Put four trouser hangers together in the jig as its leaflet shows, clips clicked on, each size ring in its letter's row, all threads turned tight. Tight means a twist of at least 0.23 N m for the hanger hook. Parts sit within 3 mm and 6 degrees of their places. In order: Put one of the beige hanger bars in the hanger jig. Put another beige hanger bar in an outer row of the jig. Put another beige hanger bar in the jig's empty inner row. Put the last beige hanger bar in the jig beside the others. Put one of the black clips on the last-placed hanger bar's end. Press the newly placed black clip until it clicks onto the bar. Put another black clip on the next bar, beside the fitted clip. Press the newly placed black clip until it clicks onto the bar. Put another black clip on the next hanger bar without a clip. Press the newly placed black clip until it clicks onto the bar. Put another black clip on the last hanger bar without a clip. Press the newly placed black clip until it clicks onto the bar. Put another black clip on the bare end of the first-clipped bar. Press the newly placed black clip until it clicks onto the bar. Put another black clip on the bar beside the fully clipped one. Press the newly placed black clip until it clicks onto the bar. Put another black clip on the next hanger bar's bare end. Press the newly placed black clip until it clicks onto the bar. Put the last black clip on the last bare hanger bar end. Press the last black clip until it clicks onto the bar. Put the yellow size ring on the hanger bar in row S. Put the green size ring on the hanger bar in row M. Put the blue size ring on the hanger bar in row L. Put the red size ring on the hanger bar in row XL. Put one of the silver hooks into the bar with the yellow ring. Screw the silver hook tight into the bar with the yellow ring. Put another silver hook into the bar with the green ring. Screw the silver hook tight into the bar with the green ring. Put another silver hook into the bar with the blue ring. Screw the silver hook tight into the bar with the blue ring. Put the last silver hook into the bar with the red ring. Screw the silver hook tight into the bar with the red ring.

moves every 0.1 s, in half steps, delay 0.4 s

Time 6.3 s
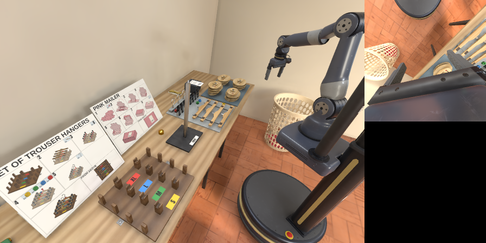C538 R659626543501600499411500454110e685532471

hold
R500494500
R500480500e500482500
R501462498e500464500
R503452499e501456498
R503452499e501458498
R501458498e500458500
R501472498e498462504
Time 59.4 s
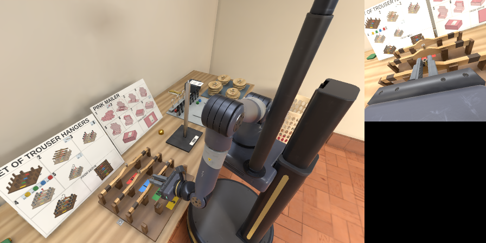C538 R476671371415525547548500588022e533573353

R505486498
R511468500500502500500
R519450517497510501500
R526442546495522502500
R525448584492536503500
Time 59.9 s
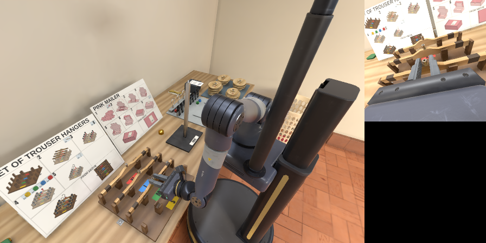C538 R476670371415525547548500588022e534572353

R522458620491550505500
R515464634491554507500
R513462635491554507500
R509460634491552507500
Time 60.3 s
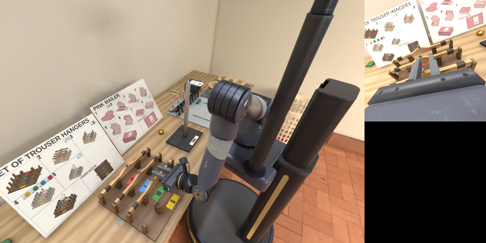C538 R481659381423526559561504579022e536561358

R507460633489552506503
R506458630490552504500
R506456630491552505500
R507458629491550505500
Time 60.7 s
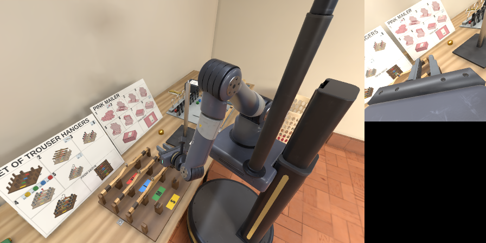C538 R483651409450528582586512549022e529552374

R508458627491550507500
R510458626491552507500
R511460624491552505500
R513464625491552505500
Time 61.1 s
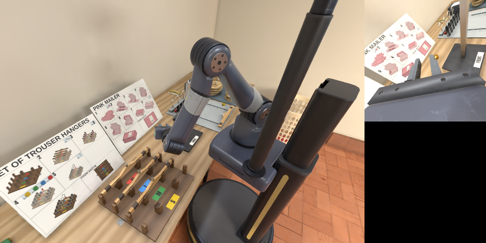C538 R484642437482534592598517513025e525544394

R519464625491554507500
R526470619491554507500
R533474622491556507503
R544484618489558506500
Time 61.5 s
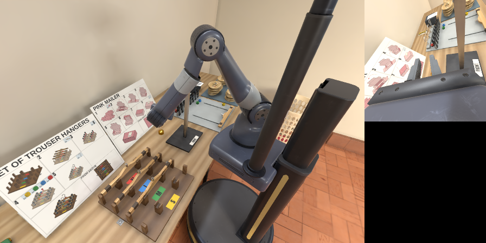C538 R486634464517541590594521473025e524540414

R554490614489560506500
R565502603491558507500
R578514598490560509500
R589526587489558506500
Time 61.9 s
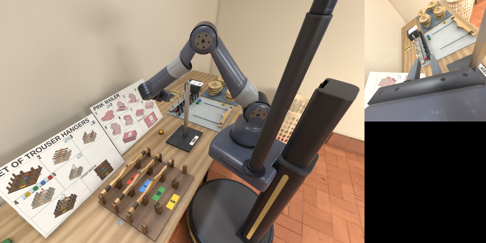C538 R493629490550549571573521434028e524542434

R598536576489556506500
R605544559491552507500
R608550547491548505500
R608556537491544505500
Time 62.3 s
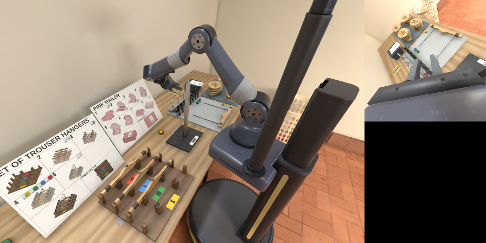C538 R508632511572557539536517408028e525549454

R609562528493540506500
R611564520494538504500
R610566516494536504500
R606566510494532504500
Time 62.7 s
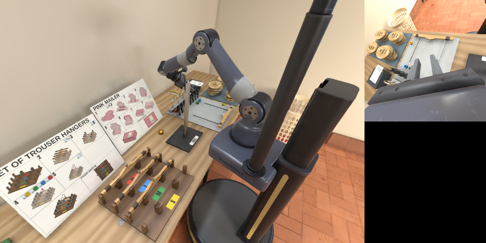C538 R531643522578562506499510401028e533555471

R604566505494528504503
R601568501495526502500
R591566499497522503500
R577566498497520503500
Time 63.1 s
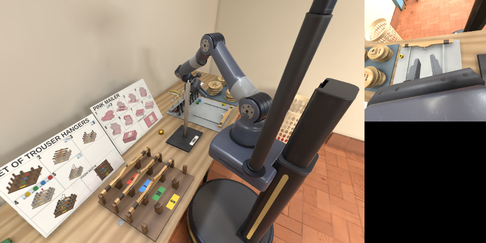C538 R554657526575564482472505404028e543561485

R564564497497516501500
R540552497499510502500
R521536496
R505516498
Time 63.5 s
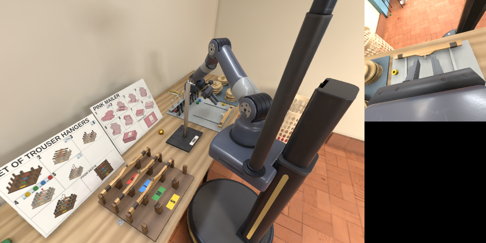C538 R574672526569564466455501410031e554570496

R503504499
hold
hold
hold
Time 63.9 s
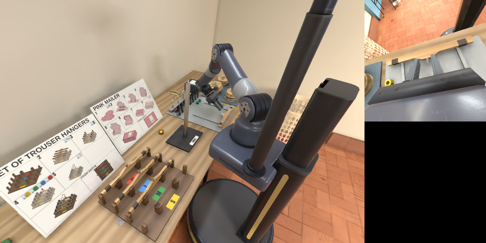C538 R580681526567565463451500413031e557576499

hold
R500500496
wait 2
R501498498
hold
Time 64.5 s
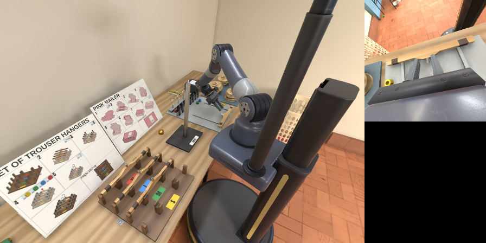C538 R580681526567565463452500413031e557576499

hold
R504508495
R507520494498500499500
R510536491
R510544491
R509538493
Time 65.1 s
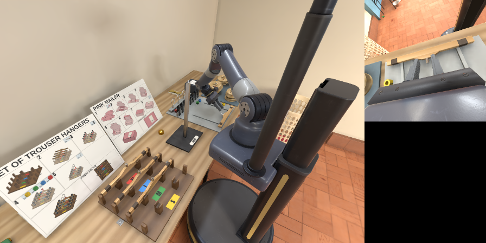C538 R580681526567565463452500413031e557576499

R506526496
R503514499500500500500
hold
hold
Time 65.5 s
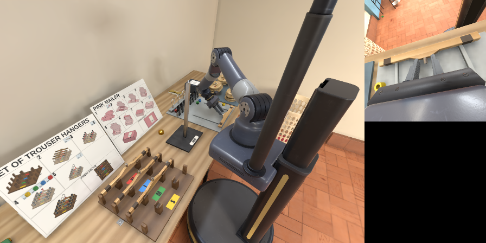C538 R582689524567564462452499413031e557582502

hold
R501498498500500500469
hold
hold
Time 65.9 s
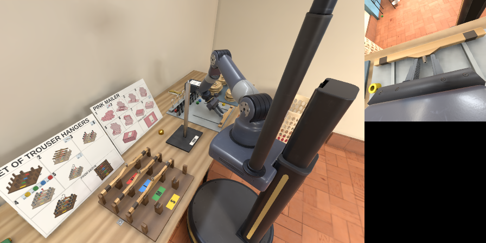C538 R582691524567564462451499413031e557584502

hold
hold
hold
hold
hold
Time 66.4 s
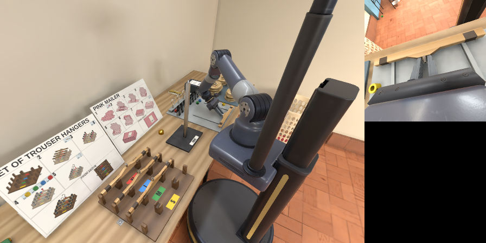C538 R582691524567564462451499413011e557584502

R501484498
R501466498
R498438495502500501500
R495416487
R486398472504500506500
R478390458504500510500
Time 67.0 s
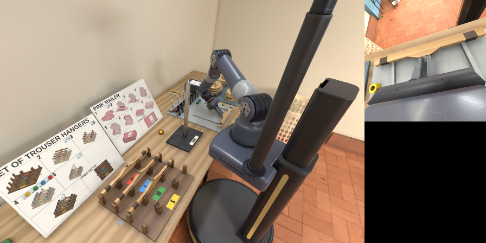C538 R582689524567564462452499413011e558581501

R471388445505502513500
R466396436507502514500
R463396433509500515500
R464398431508500516500
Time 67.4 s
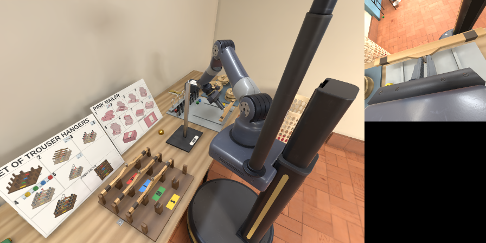C538 R580671520565567464452500412011e559560492

R463402428508502516500
R460402425509502519500
R458408424509500519500
R456408419509500519500
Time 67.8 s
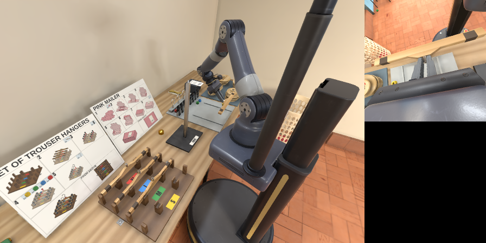C538 R572648507557576469452500412011e562537472

R453412415509502519500
R451416415510502522500
R448422411512500522500
R448430407510500522500
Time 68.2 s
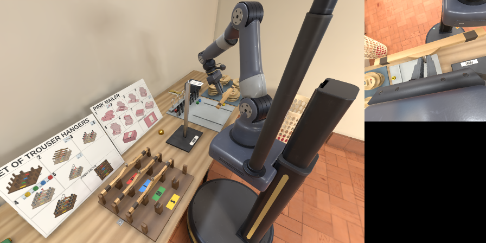C538 R564628490546585475452500412011e570521446

R446436401512500524500
R443444398513500527500
R440456395513500527500
R437464391512500529500
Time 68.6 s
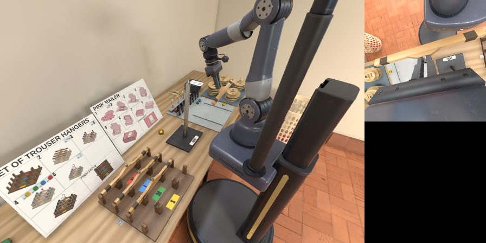C538 R554611472532593483452501412011e584516422

R435478391512500529500
R436492389512502529500
R434506388512500529500
R436518389512500529500
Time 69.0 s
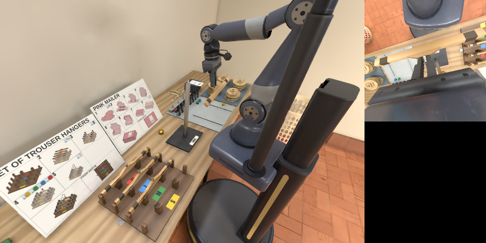C538 R541600449514599494452502412011e603518409

R436532389513500527500
R440542395511500526500
R441554397511500526500
R445562399510500524500
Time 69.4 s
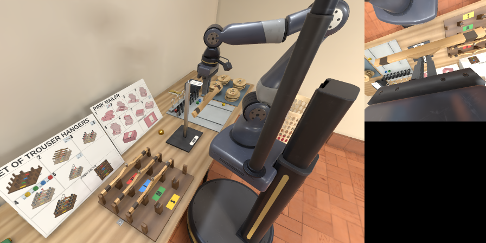C538 R528600426493600505451501413011e613520419

R446570401510498524500
R450576407510498524500
R454582413510500522500
R455586416509500519500
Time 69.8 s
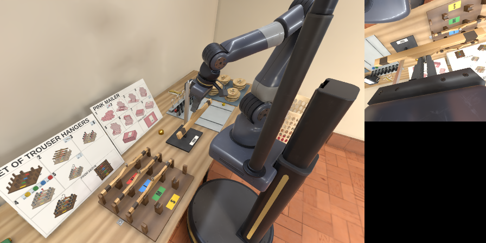C538 R516610404475595516451501413011e597516424

R456590419509498519500
R459594422509498519500
R461598427508498518500
R466594436506500516500
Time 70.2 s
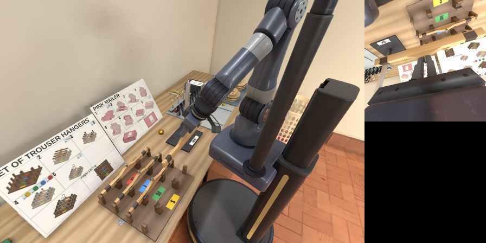C538 R505626384460588524450501413011e573517407

R474592448505500513500
R481582462505500509500
R489562480502498505500
R496542494
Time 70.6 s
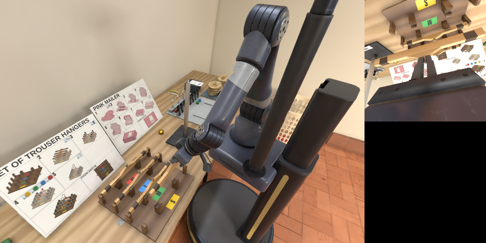C538 R496646368448580529451500413011e555530382

R500522500
hold
hold
hold
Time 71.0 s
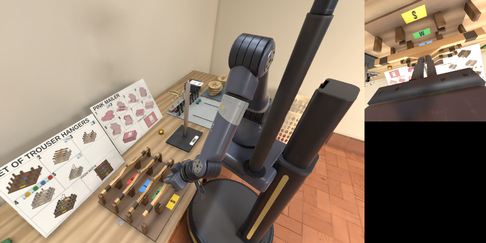C538 R493662361444576532451500413011e547541370

hold
hold
R500500504
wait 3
R501508503497500503500
